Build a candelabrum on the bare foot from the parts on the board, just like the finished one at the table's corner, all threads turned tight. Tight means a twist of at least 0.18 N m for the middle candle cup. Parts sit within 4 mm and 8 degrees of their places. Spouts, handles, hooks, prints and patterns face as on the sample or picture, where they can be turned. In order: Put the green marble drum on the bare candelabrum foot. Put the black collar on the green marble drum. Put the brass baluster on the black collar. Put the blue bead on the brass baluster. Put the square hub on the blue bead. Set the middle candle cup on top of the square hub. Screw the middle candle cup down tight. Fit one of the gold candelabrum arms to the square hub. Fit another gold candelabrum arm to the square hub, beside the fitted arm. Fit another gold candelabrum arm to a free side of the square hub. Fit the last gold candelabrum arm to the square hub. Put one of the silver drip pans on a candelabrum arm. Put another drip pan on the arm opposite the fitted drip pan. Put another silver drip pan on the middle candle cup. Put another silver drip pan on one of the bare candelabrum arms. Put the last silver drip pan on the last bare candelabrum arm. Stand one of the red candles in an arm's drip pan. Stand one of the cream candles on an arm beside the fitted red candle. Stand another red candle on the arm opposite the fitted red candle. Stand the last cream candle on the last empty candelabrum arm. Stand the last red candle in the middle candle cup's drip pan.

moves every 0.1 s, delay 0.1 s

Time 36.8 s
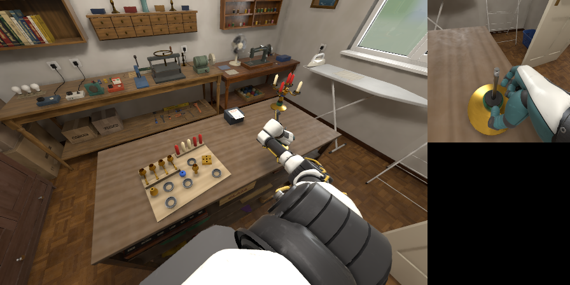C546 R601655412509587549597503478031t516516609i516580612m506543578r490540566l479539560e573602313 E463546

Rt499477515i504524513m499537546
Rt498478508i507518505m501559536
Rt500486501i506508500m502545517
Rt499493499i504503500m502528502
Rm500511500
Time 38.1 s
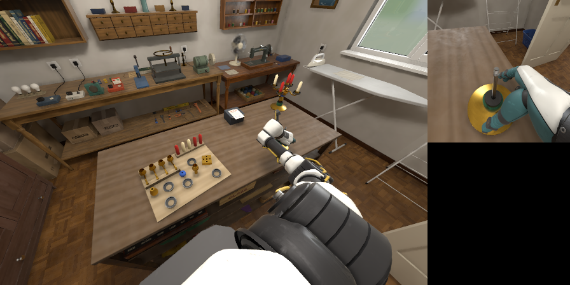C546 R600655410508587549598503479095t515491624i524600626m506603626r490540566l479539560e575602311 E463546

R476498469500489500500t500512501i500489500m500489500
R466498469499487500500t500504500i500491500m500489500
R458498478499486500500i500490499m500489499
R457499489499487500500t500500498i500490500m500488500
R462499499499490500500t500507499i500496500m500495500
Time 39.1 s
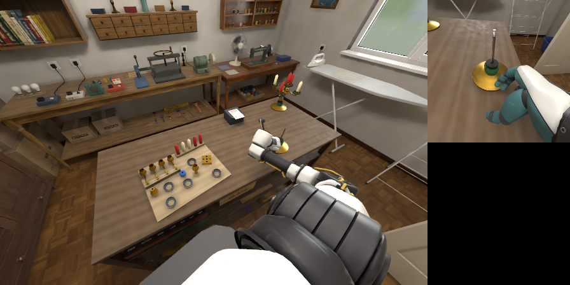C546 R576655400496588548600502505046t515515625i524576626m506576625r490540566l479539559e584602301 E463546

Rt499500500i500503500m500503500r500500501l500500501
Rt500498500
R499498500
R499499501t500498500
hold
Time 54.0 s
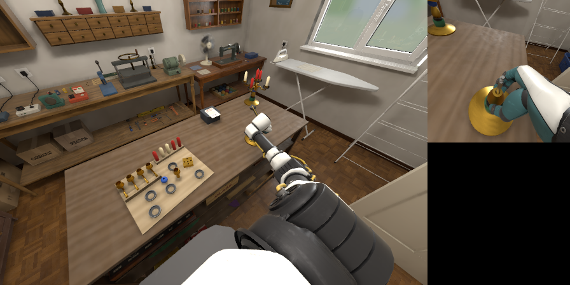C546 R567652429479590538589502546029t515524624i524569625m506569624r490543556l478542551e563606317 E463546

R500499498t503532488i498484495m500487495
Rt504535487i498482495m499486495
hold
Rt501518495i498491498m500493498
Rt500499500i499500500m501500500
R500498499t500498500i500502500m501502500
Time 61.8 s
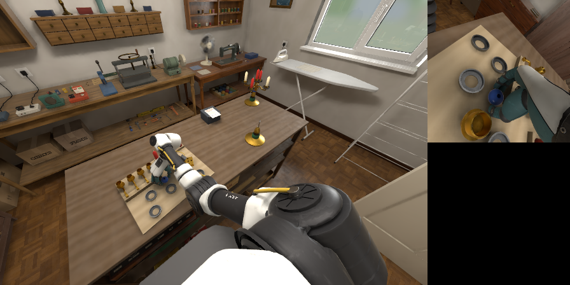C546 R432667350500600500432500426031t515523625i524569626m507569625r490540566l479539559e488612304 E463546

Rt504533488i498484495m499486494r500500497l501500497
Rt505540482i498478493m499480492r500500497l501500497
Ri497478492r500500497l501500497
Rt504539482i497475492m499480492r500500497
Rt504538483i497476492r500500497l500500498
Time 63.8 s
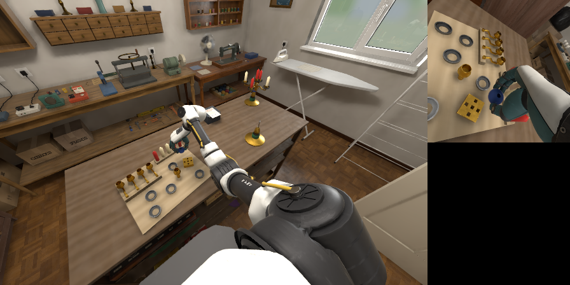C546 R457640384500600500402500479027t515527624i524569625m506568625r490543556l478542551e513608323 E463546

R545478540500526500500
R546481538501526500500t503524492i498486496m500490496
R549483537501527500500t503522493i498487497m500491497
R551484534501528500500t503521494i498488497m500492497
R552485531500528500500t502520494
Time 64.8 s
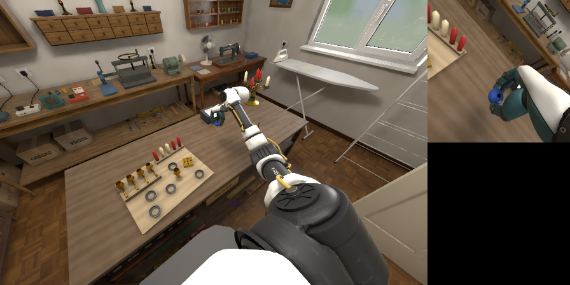C546 R508626419500600500426500568027t515526624i524569626m506568625r490543556l478542551e548599330 E463546

R561495516500528500500t503527491m500488496
R562496514500527499500
R563497511500527499500
R563497508501527499500
R562498506501526500500t503525492m499489496
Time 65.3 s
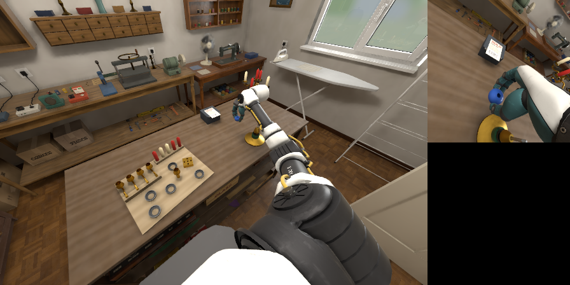C546 R539625427500600500466500594027t515526624i523569626m507567625r490543556l478542551e564593327 E463546

R560499504500525500500
R554499502500522500500t503524492i499486496m500490496
R543499500500517499500
R529499499500511499500
Ri498487496
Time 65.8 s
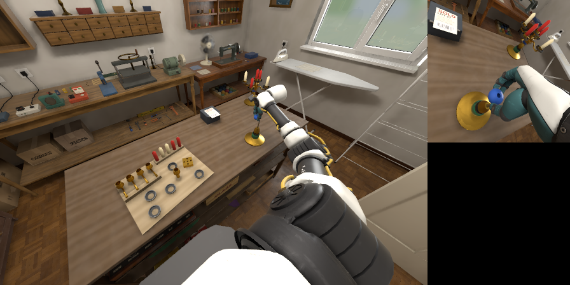C546 R565626429500600500502500600027t515526624i524569625m507567625r490543556l478542551e573587324 E463546

R502498498t502523492
Rt502523493
hold
Rt503525492i497486496
hold
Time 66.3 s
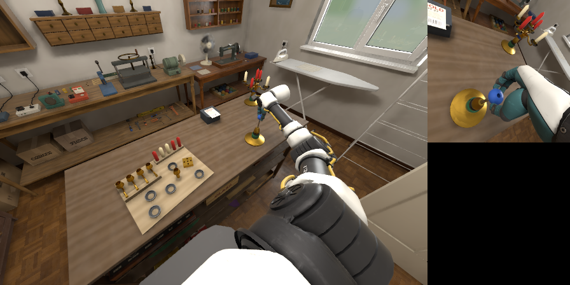C546 R567626429500600500504500600027t514526624i524569625m507567625r490543556l478542551e573587324 E463546

R499498498
R498498497
hold
Rt504526491m499489496
hold
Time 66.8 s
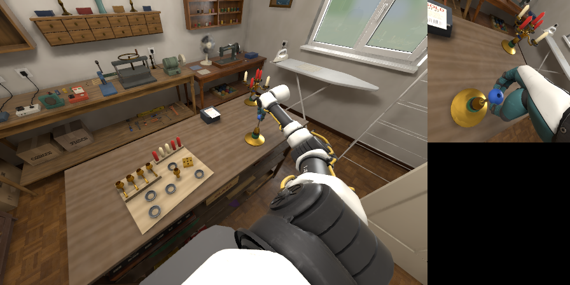C546 R567626429500600500504500600027t515526624i523569625m506567625r490543556l478542551e574587324 E463546

hold
R501502499499501501500t503527491
R501506500497501502500
R500509500497501502500
R499507499
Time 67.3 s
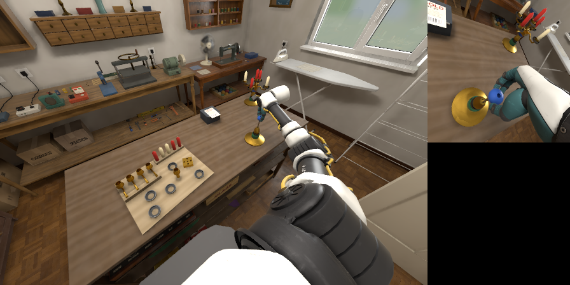C546 R567628429498600497505503600027t515526624i523569625m506567625r490543556l478542551e571588326 E463546

R499504498
R500500498t502526492
hold
hold
hold
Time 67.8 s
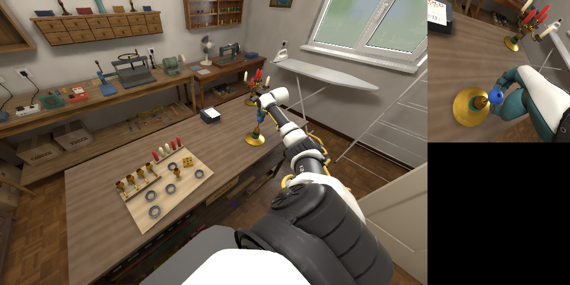C546 R567630429498600497505503600027t515526624i523569625m506567625r490543556l478542551e570589326 E463546

R499508498t502524492i499487496m500490496
R499518498t502523493m500491497
R500525498t502522493i499488497
R500524498t503523493i498487497
R500518498
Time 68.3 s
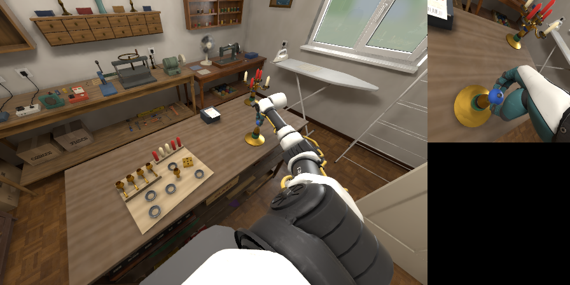C546 R567639429498600497505503600027t514526624i524569625m506567625r490543556l478542551e568592325 E463546

R499512498
R499505499
hold
Rt502522494i499488497
hold
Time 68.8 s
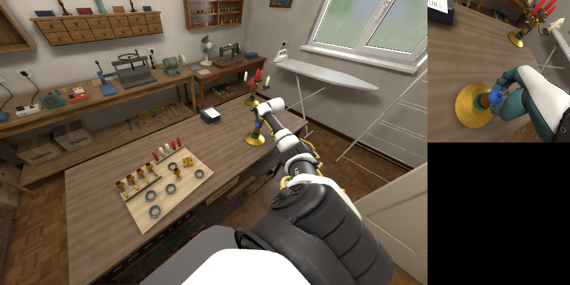C546 R567642430498600497505503600027t515526624i524569626m506567625r490543556l478542551e566594326 E463546

Rt502521494m500492497
Rt501511498i499494499m500496499
R500498498t500501500i499500500m500500501
R500497498t500498500i500502500m500502500
Rt500497500i500505500m500504500
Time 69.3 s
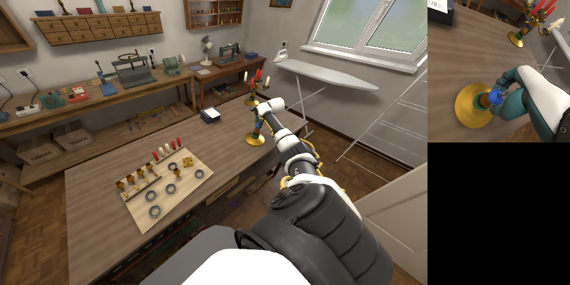C546 R567642429498600497505503600031t514524625i524570626m506568625r490543556l478542551e566593325 E463546

Rt500493500i500508500m500508500r500499502l500499501
Ri500505499r500500504l501497503
Ri500502500m500504500r500499504l500499504
Rt501499500r500497504l500499503
R499498498r500497504l501499505
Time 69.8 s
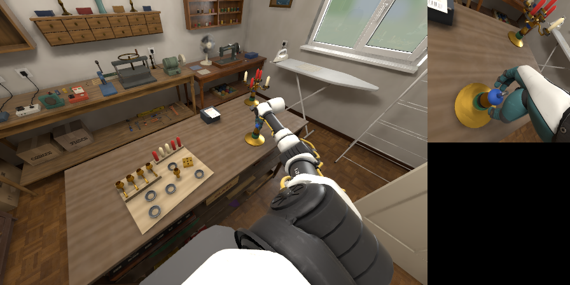C546 R567642429498600497505503600044t515517625i524576626m506576625r490542560l478540554e566593325 E463546

R499491498t500490500i500510500m500511500r500499504
R499478499t500487499i500513499m500513500r500501503l501500504
R487473496500495500500r500500502
R466480490500485500500t500495500i500504500r500500502
R447493484500476499500
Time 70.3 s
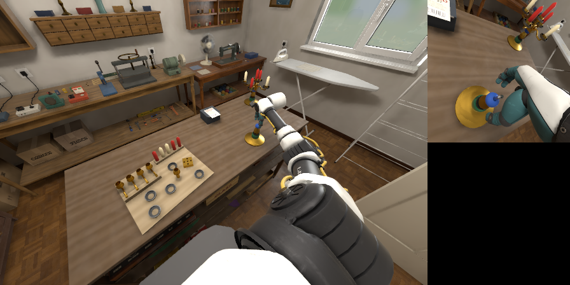C546 R561635428498600497497503600069t515505624i524589625m506588625r490540565l479539559e569592324 E463546

R438500481501472500500
R436505479500471500500
R437508477500470500500
R438508477500470501500
R439510475501471501500
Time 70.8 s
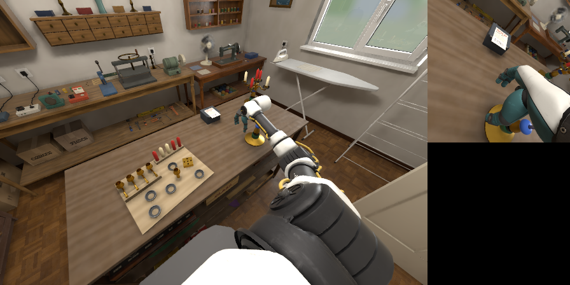C546 R531638418501600497449503586069t515505625i524588626m506589625r490540566l479539560e565599322 E463546

R440510474501471501500
R440512472500471500500
R441511472500471500500
R441512470500471501500
R444512469500471501500
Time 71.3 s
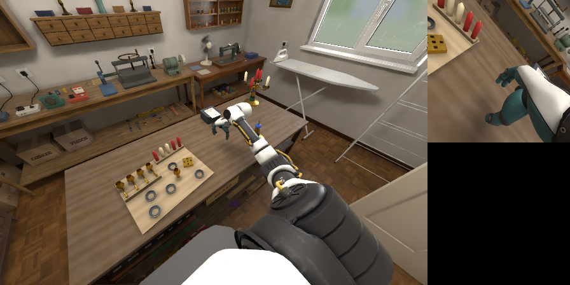C546 R502644405501600499414502551069t515505625i524588626m506589625r490540566l479539560e549608321 E463546

R444513467500471501500
R445513466501471501500
R445513464500471501500
R447512464500471501500
R450511464500472500500
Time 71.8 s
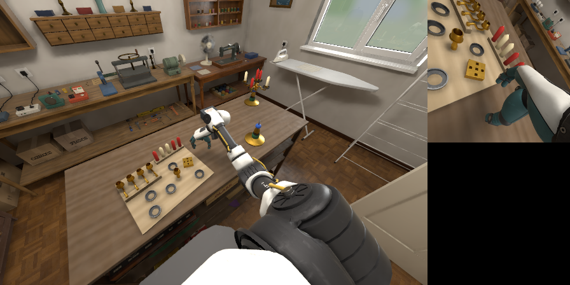C546 R474651389500600499400500503069t515505625i524588626m506589625r490540566l479539560e528615319 E463546

R456509467500476500500
R465506473500481500500
R478503482500488501500
hold
hold
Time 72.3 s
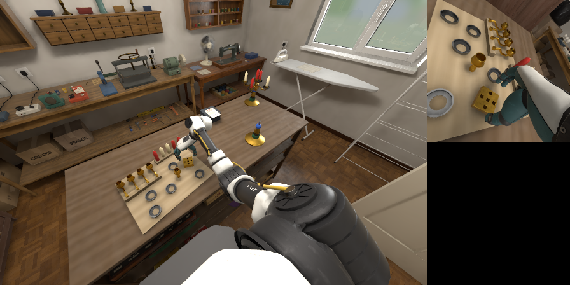C546 R459655378500600500403500474069t515505625i524588626m506589625r490540566l479539560e515615316 E463546

R501499499500500500500
R500499499
hold
R499500499
R499511499
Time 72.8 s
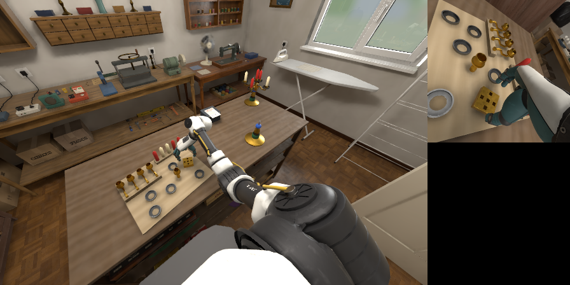C546 R459655378500600500403500474069t515505625i524588626m506589625r490540566l479539560e514615316 E463546

R500523499
R500527498
R500522498501500500500
R500512498
hold
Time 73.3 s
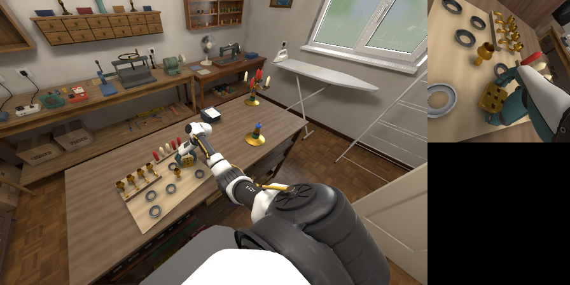C546 R459666378500600500403500474069t515505625i524588626m506589625r490540566l479539560e513616315 E463546

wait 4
R500498500
hold
hold
hold
Rt500504500i500495500m500494500
Rt500510500i500489500m500488500
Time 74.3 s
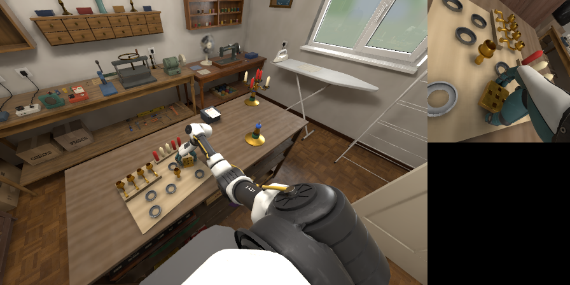C546 R459666378500600500403500474069t515505625i524588626m506588625r490540566l479539560e513616315 E463546

Rt500510500i500489500
Rt500509500i500495500m500495500
Rt501505499i500497499m500497499
Rt502522496i499489498m500489497r500500498l500500498
Rt503538490i498480496m500481494r500500497
R500497499t504543486i498477495m500478493l501500497
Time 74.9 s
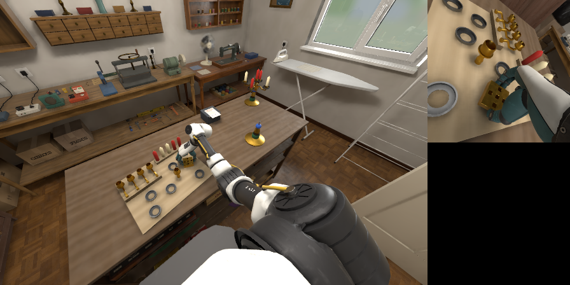C546 R459666378500600500403500474051t515513624i524579625m506579625r490540565l479539559e513616315 E463546

Rt504544486i498475495m499476493r500500497
Rt503542487i498476495m499477493r500500497l501500497
Rt503537489i498479496m499479494r500500497
Rt502531493i498483497m500484496r500500497l500500498
Rt501523496i499488499m500488498r500500497l500500498
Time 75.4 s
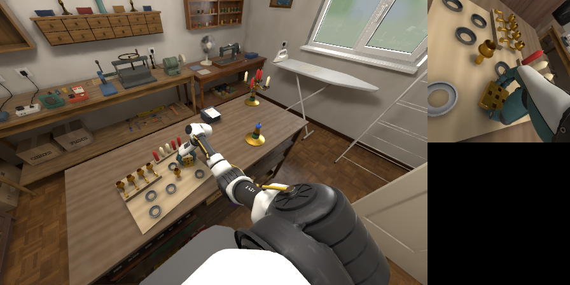C546 R459666378500600500403500474050t515513625i524578625m506578625r490540560l479539555e513616315 E463546

Rt501516498i499491499m500491499l500500498
R500496498t500512498i499493499m500492498r500501498l500501498
R503486500500502500500t500509499i499494499m500494499
R509476503500506500500t501512499
R526471512500516500500t501520498i499491499m499490498r499502499l500501500
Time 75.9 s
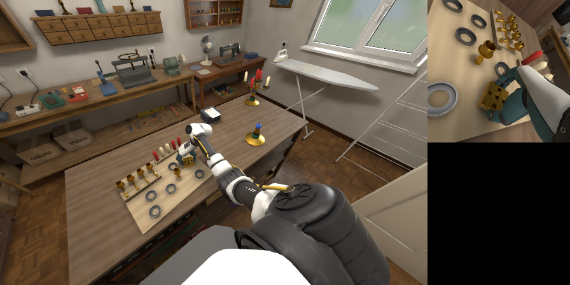C546 R460664378500600500403500476052t515511624i524578625m507578626r490541557l479540552e515616315 E463546

R544473519500526500500t502531494i499486498m499486496
R555474524500532500500t503535492i498483497m499483495
R557474525500534500500i498482497m500482495l500501499
R556473526500534500500t502532492i498483497m500483495
R555473525500534500500t502531493i499484497m500484495r500501499
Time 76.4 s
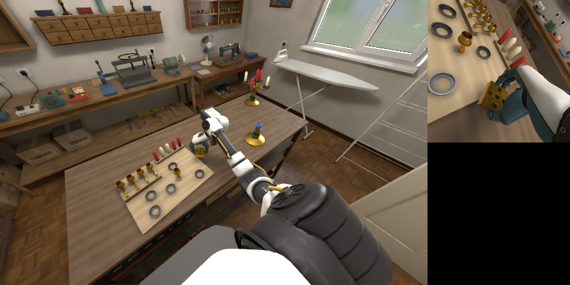C546 R483651389500600500403500523050t515513625i523578626m506578625r490543557l478542551e542616315 E463546

R554472525500534500500t502527494i499486497m499486496
R555473525500535499500t501524496i499488498m499487497
R555472525500535499500t501521496i499489498m500489497
R555473525500534500500t501520498i499490499m500490498
R555474525500534500500t501519498i499491499
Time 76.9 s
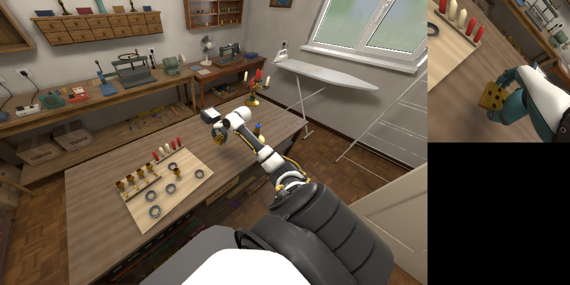C546 R510639402500600500432500573051t515512624i524578625m506578625r490543556l478542551e566605316 E463546

R557476526500535500500
R557478526500535499500t501524496i499489498m500489497
R556479526501535499500t502527495i499488498m500487496
R556481526500535500500i499487498
R556484526500535500500t502528495
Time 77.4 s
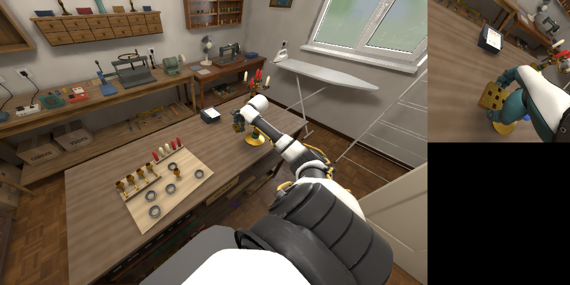C546 R538629416500600500485500599051t515512625i524577625m506578625r490543556l478542551e575593319 E463546

R555488525500534500500
R552492524500533499500
R544495520500528499500t502526495
R531497514500521499500
R517498506500511499500
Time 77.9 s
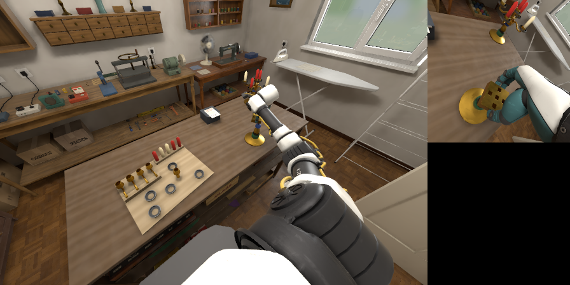C546 R564625428500600500538500593051t515512625i524577625m506577625r490543556l478542551e565593326 E463546

R505498500500504499500
hold
hold
hold
hold
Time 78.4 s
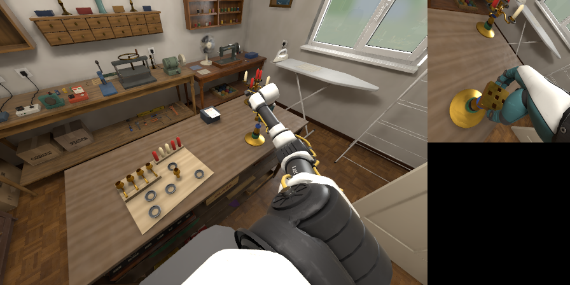C546 R567625429501600500544500590051t515512625i524577625m506577625r490543556l478542551e563593327 E463546

hold
R499497498t502525496i499488498m499488497
hold
hold
R500501498
R500505499501500501500
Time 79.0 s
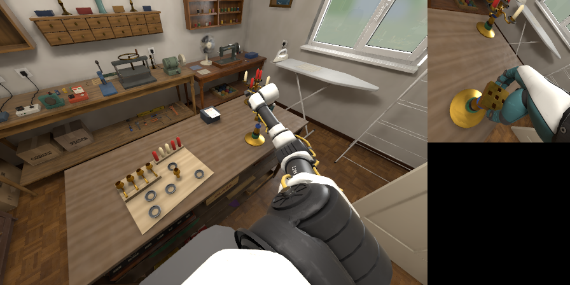C546 R567625429501600500544500590051t515512625i524578625m506577625r490543556l478542551e563593327 E463546

R500508499
R500506499
R500503498
hold
hold
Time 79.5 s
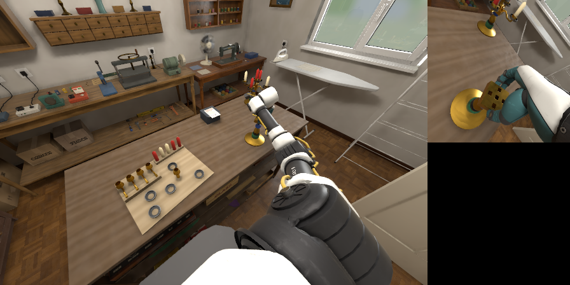C546 R567629429500600500544500590051t515512625i524578625m506577625r490543556l478542551e563594326 E463546

hold
hold
Rt501525495
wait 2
R500505498
R500513498
R499516497
R499510498t500524496
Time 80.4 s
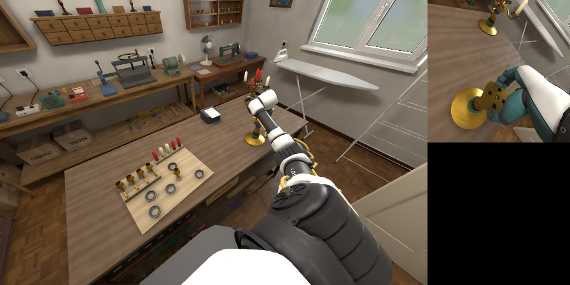C546 R567634429500600500544500590051t515512624i524578625m506578625r490543556l478542551e562596326 E463546

R500504498
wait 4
Rt501518498i500492499m500491498
Rt500506500i500497500m500497500
Rt500499500i500501500m500501500
R499498498t500497500i500503500m500503500
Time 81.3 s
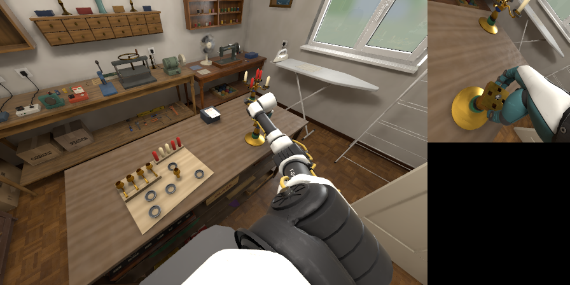C546 R567636429500600501544500590053t515510625i524578626m506578626r490543556l478542551e562596326 E463546

Rt500496500i500505500m500505500
Rt500493500i500510500m500510500r500498503l501498503
Rt500496500i500507500m500508500r500499503l500499503
Rt500499500m500504500r500498506l501498505
Rr500499504l500499503
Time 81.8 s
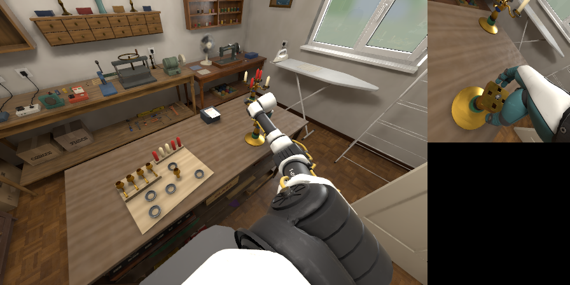C546 R567636430500600500544500590069t515505625i524588626m506588626r490542560l478540554e562596326 E463546

hold
R500497498r500500502l500500502
R500490498r500500502
R500481498r500500502
R500473498r500500502l500500502
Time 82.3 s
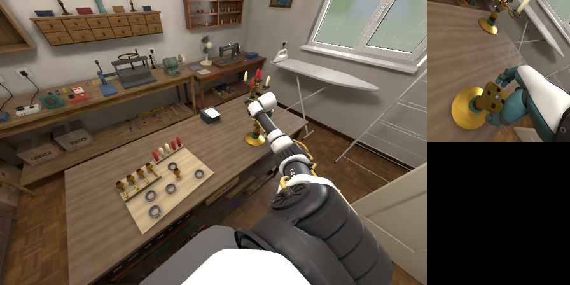C546 R567633429500600500544500590068t514505625i524588626m506588626r490541564l478540558e563595326 E463546

R499472498
R499481498r500500502l501500501
hold
R500497499
R500498499
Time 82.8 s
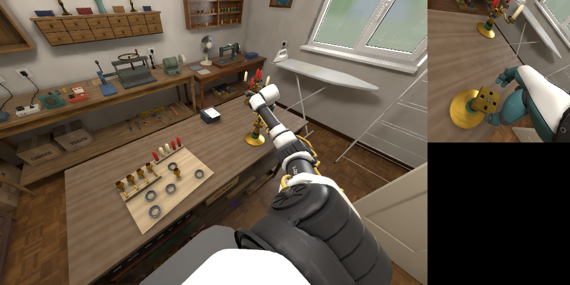C546 R567626429500600500544500590068t514505625i524588626m506588626r490541566l479540559e564593327 E463546

Rl500499500
hold
R497497497500499500500t501505500i499495500m500494500
R486496490500494500500t501511500i499489500m500488500
R472494481500487500500t500511500i500489500m500488500
R459493472500480500500t500510500i500496500m500494500
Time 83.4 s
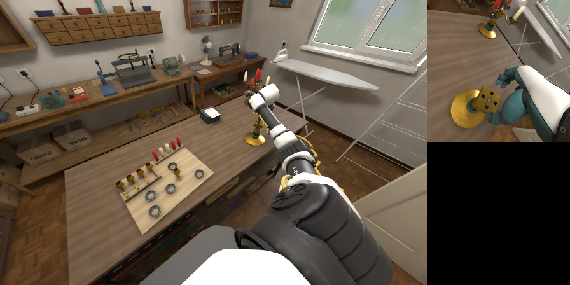C546 R564625427500600500539500592053t515512625i523580626m506580626r490541566l479539559e568593324 E463546

R451493467500476500500t500503500i500496500m500496500
R445496464500474500500t500503500
R444499464500474500500t500503499i500496499m500496499r500500499
R443502464499473501500t501513498i500492499m500493498r500500497l500501498
R444504465499473501500t500501500i500499500m500501500r500499500l500501500
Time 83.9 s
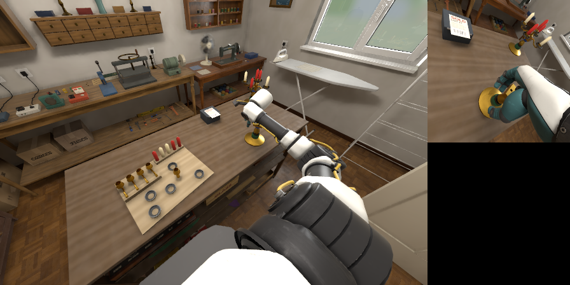C546 R539624412501600501499499600038t515521624i524573625m506572625r490541566l479539559e580590317 E463546

R444506465499473501500i500502500r500500501l500500501
R444508465500474500500t499494501
R444509466500474500500m500501500
R445509467500474501500
R446510467499474501500
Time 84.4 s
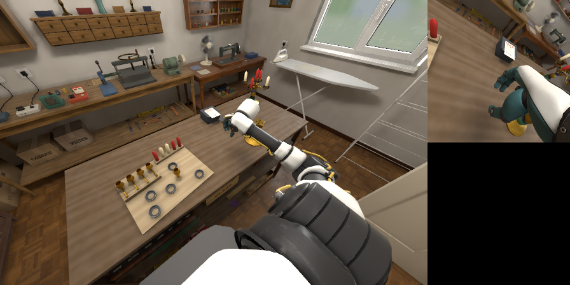C546 R512628395500600500455500589039t515520625i524574625m506574626r490540566l478539560e571604313 E463546

R446511466499474500500
R446512466500474500500
R445513466500474500500
R446513466500475500500
R446512466500475500500
